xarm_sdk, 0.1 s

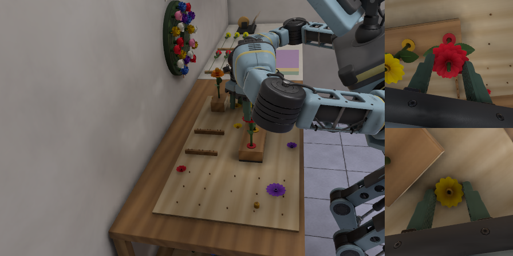R 564 -250 826, 10 -7 -99, -50 -86 1, 41. L 455 101 985, 0 0 -100, 35 94 0, 41. Base. Camera 332 1062 1545, 28 -80 -53, -96 -26 -10
right.set_servo_cartesian([564.2, -249.7, 826.5, 179.7, -6.9, -30.2])
right.set_gripper_position(314)
left.set_servo_cartesian([455.0, 101.4, 985.5, 180.0, 0.0, 159.6])
left.set_gripper_position(321)
base.move(0.0, 0.0, 0.0)

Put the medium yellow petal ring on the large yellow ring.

right.set_servo_cartesian([564.2, -249.2, 839.5, 179.7, -6.9, -30.1])
right.set_gripper_position(311)
left.set_servo_cartesian([455.0, 101.4, 986.0, 180.0, 0.0, 159.6])
left.set_gripper_position(452)
base.move(0.1, 0.0, 0.0)
